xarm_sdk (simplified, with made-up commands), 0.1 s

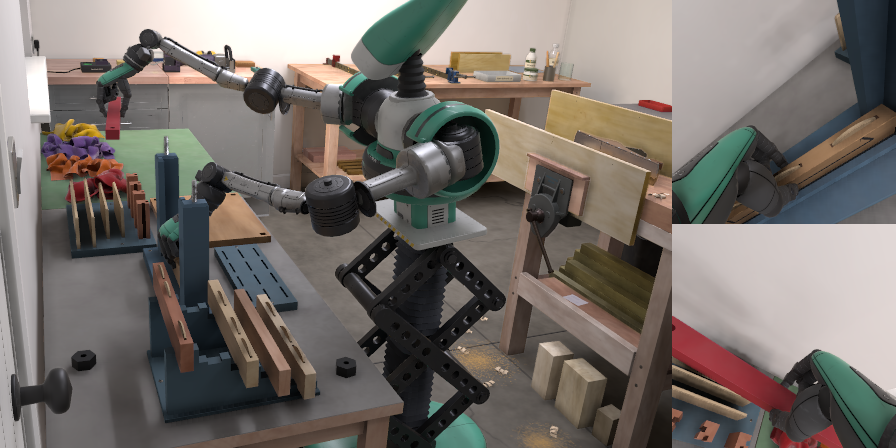R 664 -533 305, 0 1 -100, 99 -12 0, 15, tips 15 25 124, 16 66 125, 7 45 63, -10 43 56, -22 42 51. L 574 -48 66, -7 0 -100, -100 -3 7, 9, tips 15 -27 124, 16 -57 125, 6 -45 63, -11 -43 56, -22 -42 51. Base. Camera 794 1398 737, -36 -86 -36, -93 36 6
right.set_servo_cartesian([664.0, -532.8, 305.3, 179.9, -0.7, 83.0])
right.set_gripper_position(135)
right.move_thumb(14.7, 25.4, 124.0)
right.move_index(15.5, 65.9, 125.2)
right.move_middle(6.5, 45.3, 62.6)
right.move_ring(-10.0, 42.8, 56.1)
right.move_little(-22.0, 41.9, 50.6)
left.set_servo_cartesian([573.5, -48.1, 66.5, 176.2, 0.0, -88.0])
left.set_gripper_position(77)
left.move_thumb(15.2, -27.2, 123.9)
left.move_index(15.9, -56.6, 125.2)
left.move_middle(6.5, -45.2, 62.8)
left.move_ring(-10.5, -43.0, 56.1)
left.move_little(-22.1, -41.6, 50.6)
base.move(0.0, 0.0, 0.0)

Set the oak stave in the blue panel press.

right.set_servo_cartesian([663.6, -532.4, 306.8, 179.8, -0.7, 83.0])
right.set_gripper_position(2)
right.move_thumb(20.4, 65.4, 106.0)
right.move_index(22.6, 27.4, 105.3)
right.move_middle(6.5, 45.0, 63.0)
right.move_ring(-10.1, 42.6, 56.0)
right.move_little(-21.6, 41.9, 50.5)
left.set_servo_cartesian([572.7, -47.9, 69.1, 176.3, 0.1, -88.0])
left.set_gripper_position(85)
left.move_thumb(15.2, -26.1, 123.9)
left.move_index(15.9, -57.7, 125.2)
left.move_middle(6.4, -45.2, 63.3)
left.move_ring(-10.7, -43.3, 56.0)
left.move_little(-21.7, -41.6, 50.5)
